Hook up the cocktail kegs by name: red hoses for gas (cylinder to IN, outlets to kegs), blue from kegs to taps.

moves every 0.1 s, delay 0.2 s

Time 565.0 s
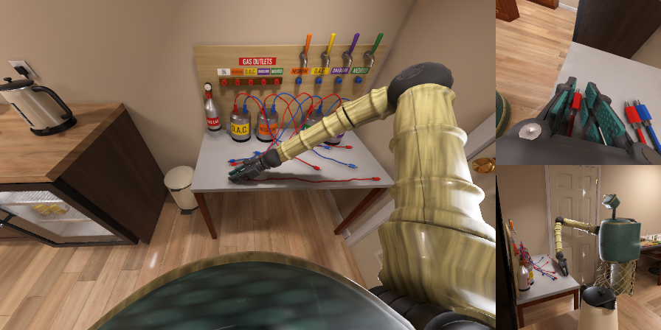C546 R481660382418557499499501600019e606538353

R495450515500514500500
R493450519500516500500
R494449522500517500500
R494450522500517500500
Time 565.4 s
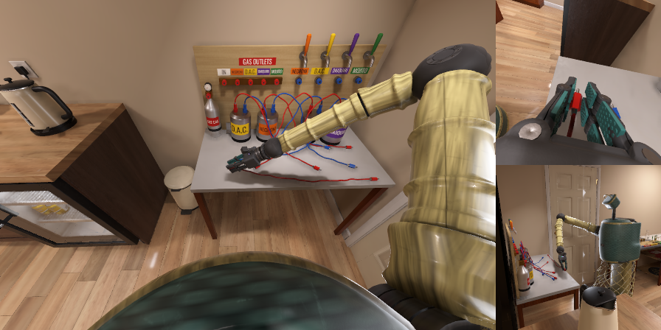C546 R480643386419558511513500599019e612531348

R494450522500518501500
R495450522500518501500
R495450523500517501500
R492451522500517500500
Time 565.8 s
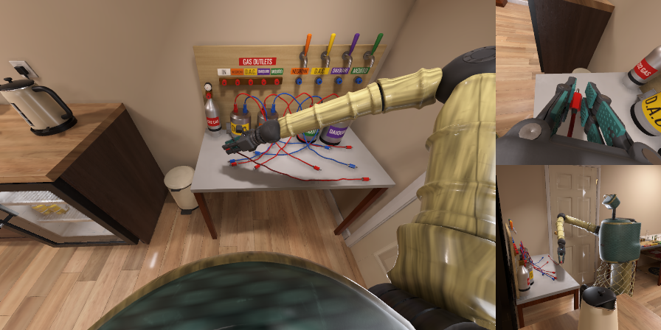C546 R477621396425558531539500592019e621533343

R492450523500518500500
R493452525501518500500
R493456529501519500500
R493461532500519500500
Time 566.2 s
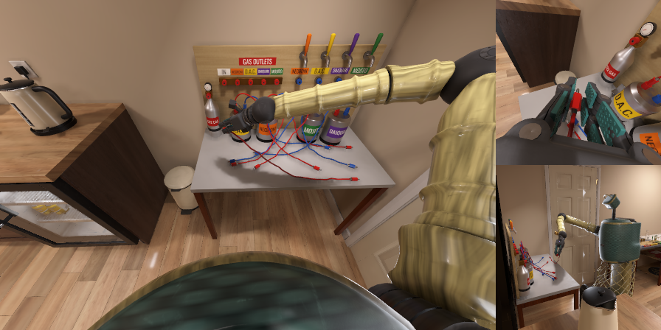C546 R474597407437558552564501577019e619528342

R492467536500519500500
R492472540501519499500
R493481545501519499500
R493488549500519500500
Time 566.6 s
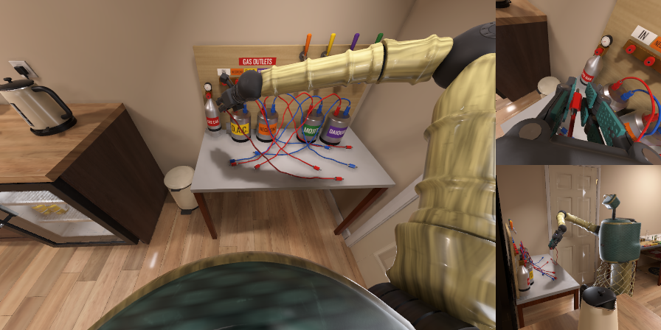C546 R471582420452558565581501559019e610521344

R494495552500519500500
R495500554501518499500
R494504554501518499500
R494506553501517500500
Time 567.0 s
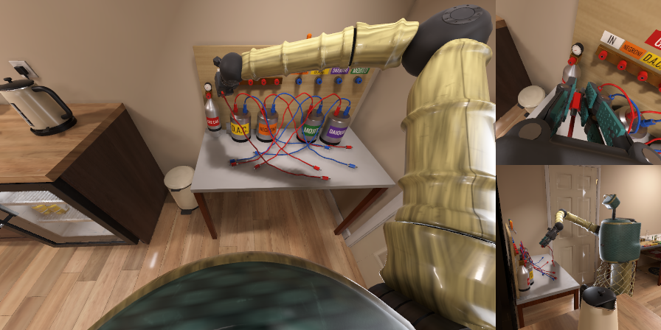C546 R468576444475559577595501530019e588518352

R495509549501514500500
R497512544501510499500
R499513533501506499500
R499511522501503500500
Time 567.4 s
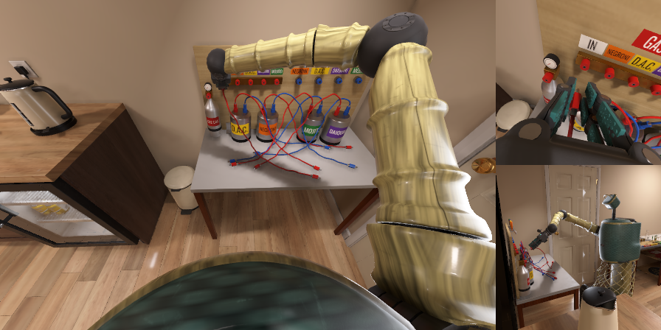C546 R467578464492558581600500510019e573521357

R499507511
hold
hold
hold
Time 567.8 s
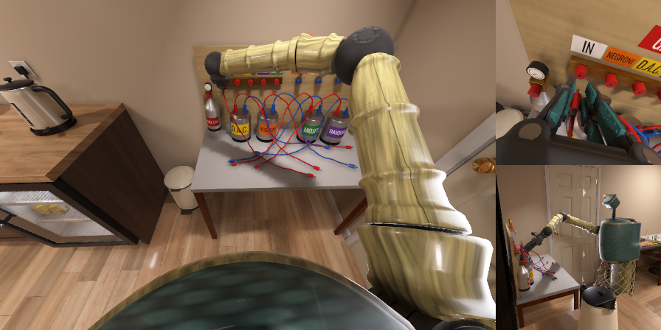C546 R466582474497558581600500503019e565526360

R499500507
R499500515501500500500
R498501516502500500500
R498501513
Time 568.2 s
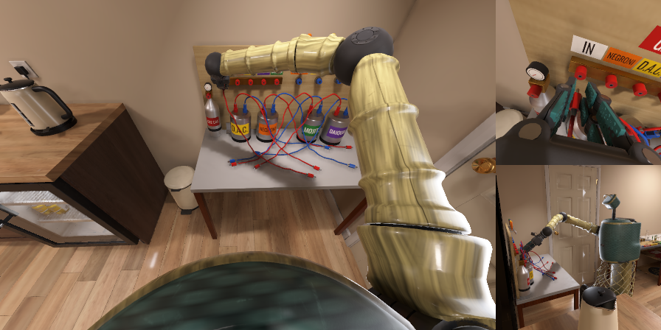C546 R466582475497558582600500504019e564526360

R499499510
R500499508
R500500509
R500500510
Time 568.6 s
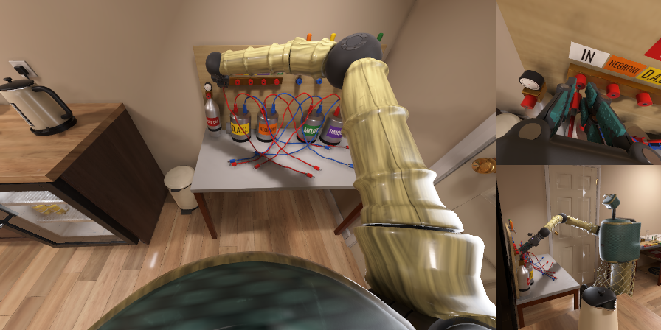C546 R465582481497556582600500504019e561529362

R501501507
hold
R501501505
hold
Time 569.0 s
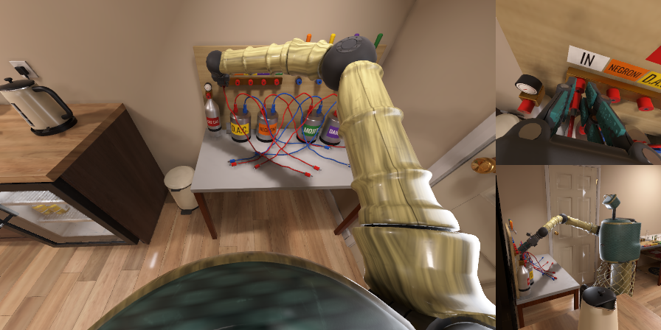C546 R465582484497557582600500504019e560530362

hold
R501502511502501500500
R502503516
R503504518
R504505521
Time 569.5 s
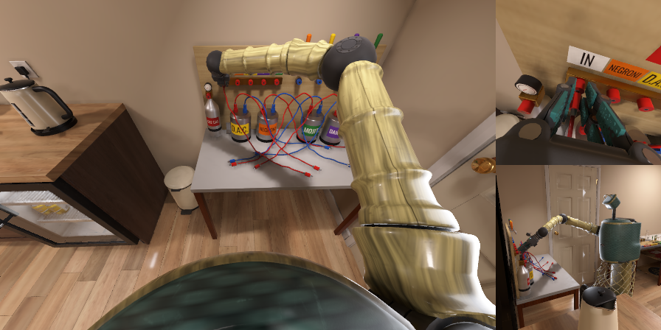C546 R465582485497557582600500503019e558531363

R504506521503501500500
R504505518
R502504510
R501502505
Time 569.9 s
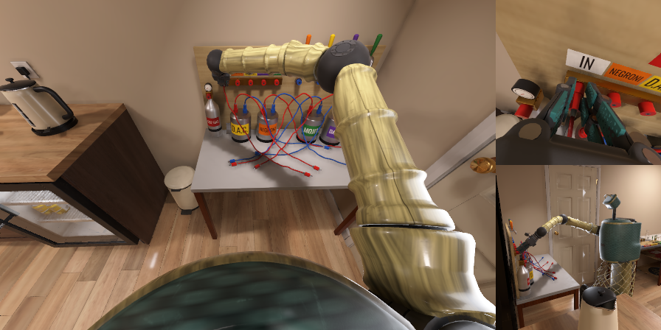C546 R465582488497559581600500504019e557532364

R500501501503500500500
R500500498
hold
hold
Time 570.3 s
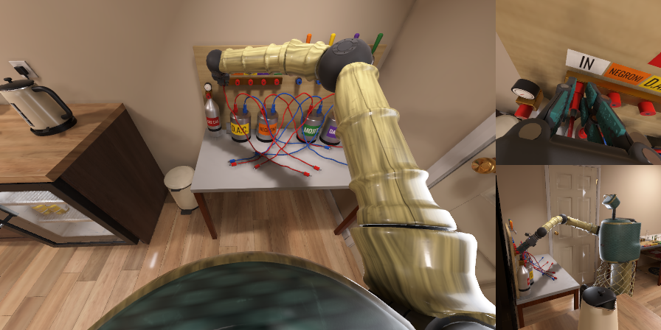C546 R465582486497557582600500504019e558531362

R500500498500500500515
hold
hold
hold
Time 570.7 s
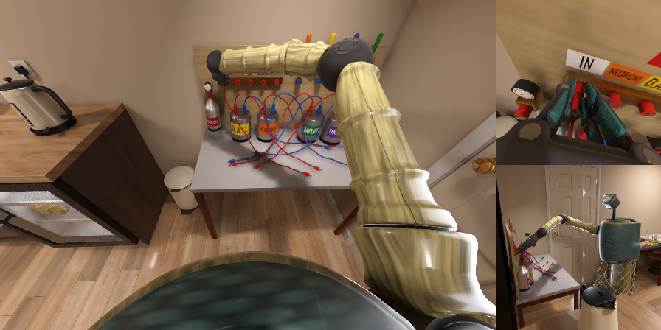C546 R465582486497557582600500504029e559531362

R499499499
R499493492
R501486482500501500500
R508483470499504499500
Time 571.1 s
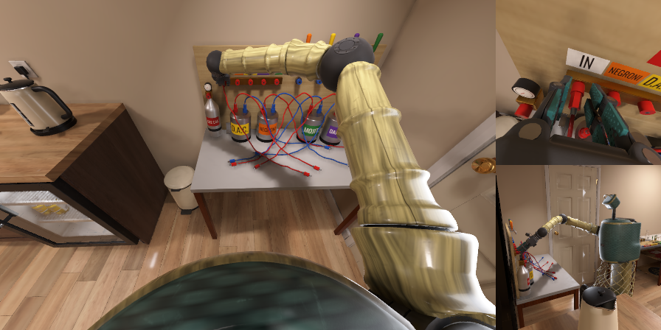C546 R465582486497557582600500504034e559531362

R515486461497508499500
R523493456495512498500
R527499454494515498500
R529502453494516498500e515484490
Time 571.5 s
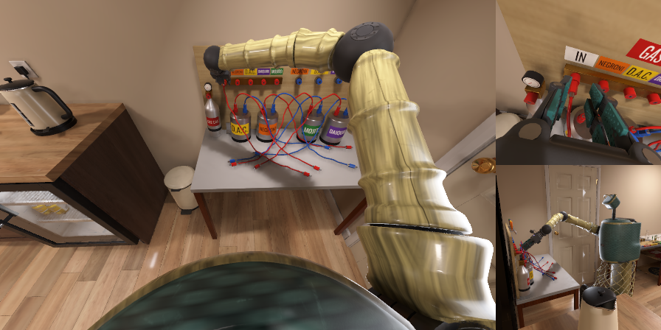C546 R468576474502558582600499498034e565523359

R530502453494517497500
R530503454495517497500
R530502453495517497500
R531504454495517497500
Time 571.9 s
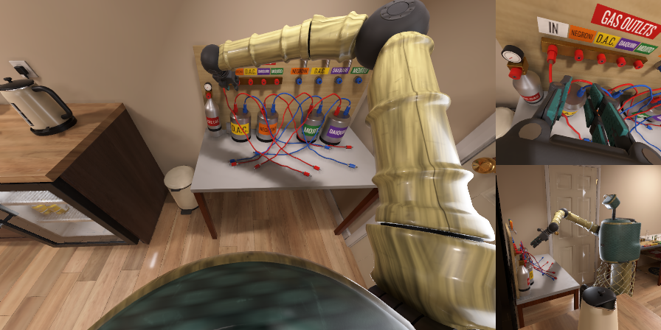C546 R481577454522563575597496476034e572514354

R532505456496518497500
R534509458497519497500
R535513460498519497503
R538518464498519498500
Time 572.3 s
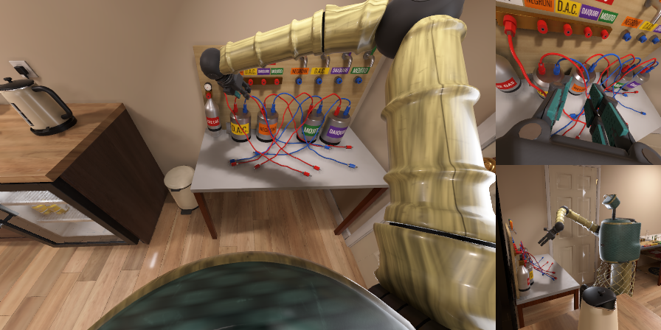C546 R497578432543565562586490450034e578507349

R539522468499520498503
R539527473500520498500e504495496
R539531477500519498503e500493496
R538533481500519499500e496491496
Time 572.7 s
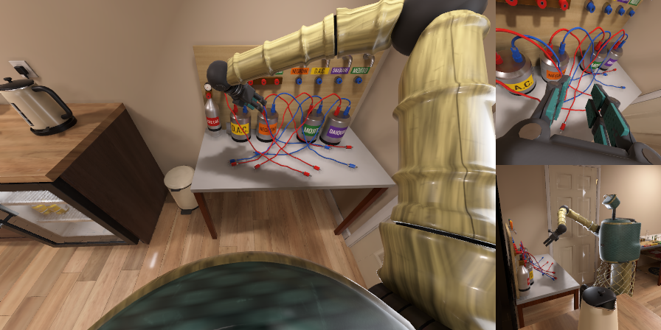C546 R511585419558565549572488431040e583507348

R539537484501519499503e498499500
R538537487502518499500e505511505
R538539487502518499503e509516508
R537538487502517499500e499507505
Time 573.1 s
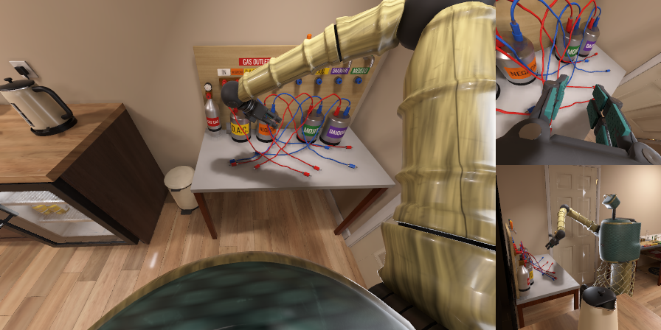C546 R530602409572562531547489413046e584507347

R536538487502517499500e499506504
R535536487502516499500e507515506
R537538487502516498505e513521508
R537539487502517498500e515524509
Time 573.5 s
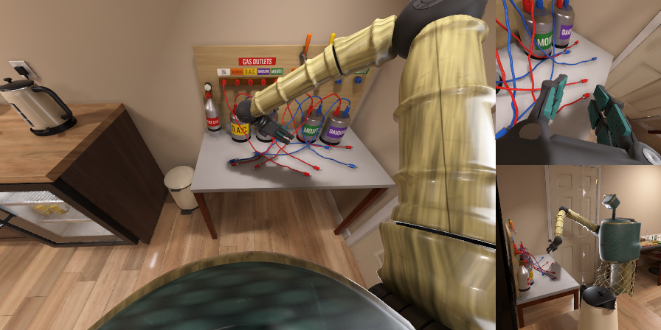C546 R544616405578561516526491404049e584510348

R535538487503517499503
R534537487503516499500
R534536487502515498500
R533534488502514498500
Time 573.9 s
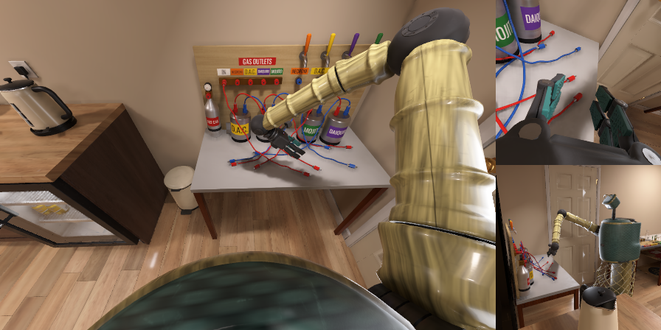C546 R560633399581559498501495400057e590520352

R528530490502512499503
R520521492502509500500
R512513495501506500500
R506506498
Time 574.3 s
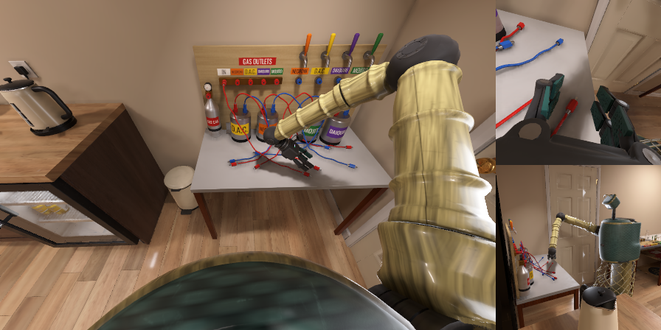C546 R575648394580557483480498402060e597529354

hold
hold
hold
hold
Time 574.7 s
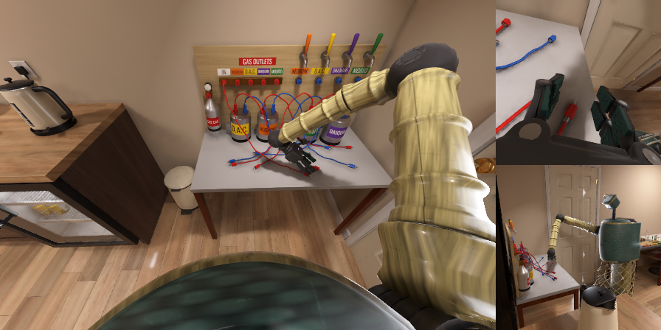C546 R578652393579557479475499403060e599532354

R498508500501501500474
R497517501
R498520501500501500500e497517507
R499518501500501500500
R500515500
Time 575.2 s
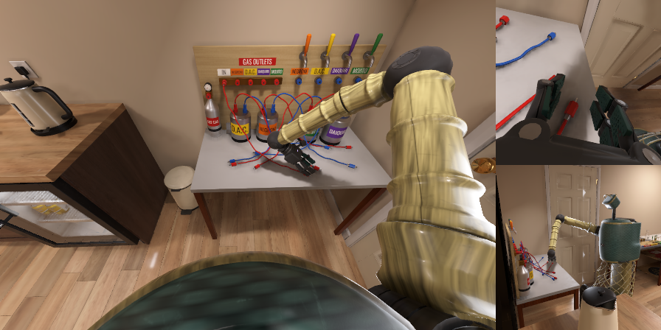C546 R578656393579558479474500403048e598534356

R499511500
R499507499
hold
hold
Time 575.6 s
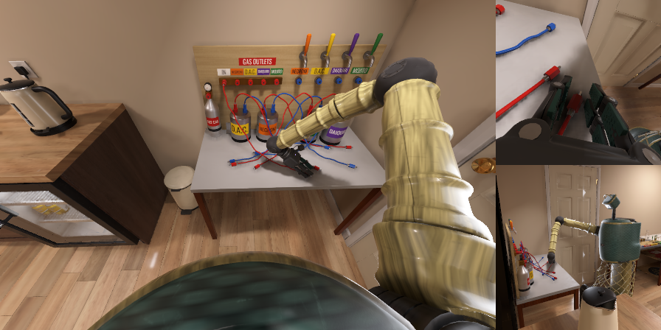C546 R577662393579557478473500404034e597540358

R500499500501500500466
hold
hold
hold
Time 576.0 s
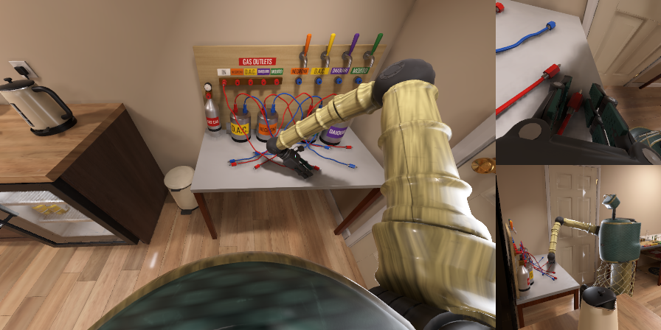C546 R577663393579558478473501404034e596540358

R500498500
R499488500500499500500
R497477500500497500500
R490466502502494501500
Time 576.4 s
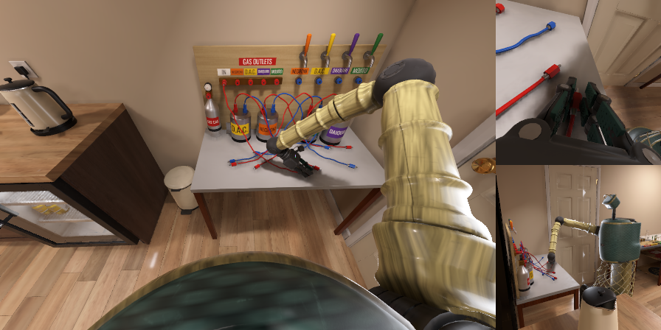C546 R577663393579558479473501404019e597540358

R482460505503491502500
R471460508503487502500
R463463510503485502500e487474493
R460465510503484502500e486476494
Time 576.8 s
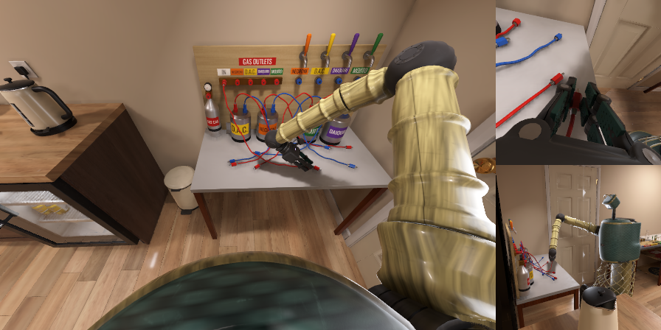C546 R572647395579560489484503401019e596526353

R460466511504484503500
R461466511504485503500
R461466510504485503500
R460466510504484503500
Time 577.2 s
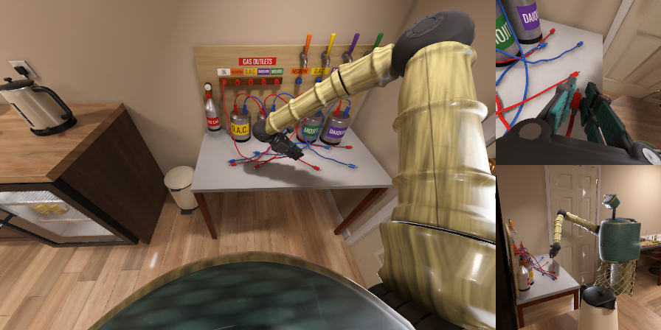C546 R555632399577563512508509401019e589515350

R460465510504484503500
R460465510504484503500
R460466511505484503500
R460466511505484503500
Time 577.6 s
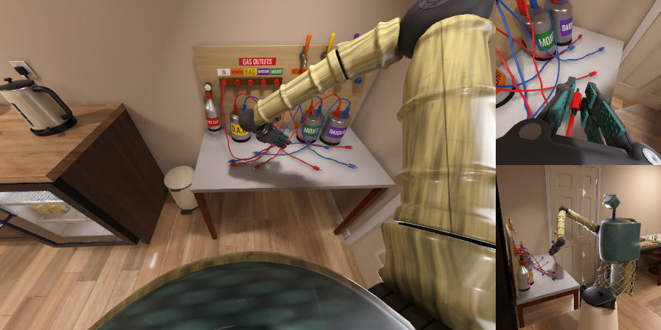C546 R537617404569565533531515406019e584505346

R460466511504484503500
R460465510504484503500
R460466510504484503500e497488491
R460467511504484503500
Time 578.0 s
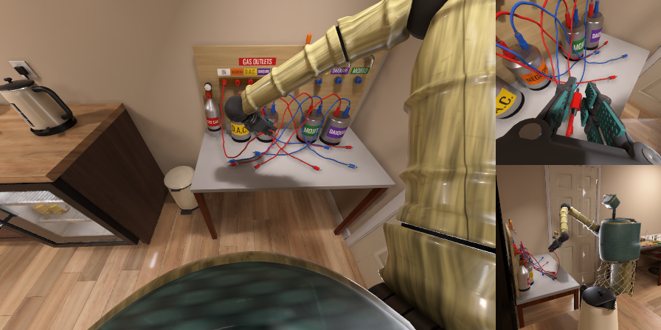C546 R520603409556565552551522417019e580497341

R459468513505483503500
R458471516505483503500
R457475518505482503500
R457482522505482503500
